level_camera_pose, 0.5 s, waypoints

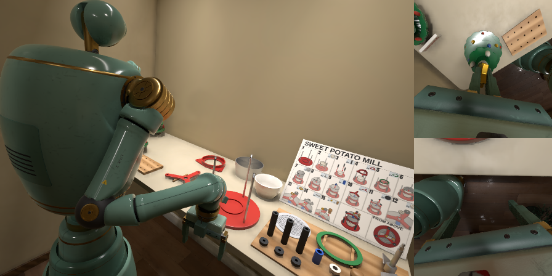R 44 509 473, 0 100 0, 91 0 -42, 110. L -403 245 1131, 1 100 0, 3 0 -100, 11. Base. Camera 508, 4 32 95, 99 -11 0
R511627368500600500591500458110 L399561533501600500503500400011 B500500500

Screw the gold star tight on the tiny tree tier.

L399562533501600500501500400044
